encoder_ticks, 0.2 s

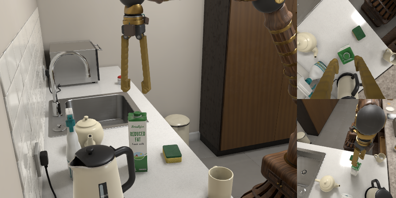R joints -4 27 65 0 88 129, 931 70 336, 0 0 -100, -82 57 0, 52. Camera 1180 1066 670, -27 -90 -35, -96 29 -2
1997,2358,2784,2046,3051,3517,52

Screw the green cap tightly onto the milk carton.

done
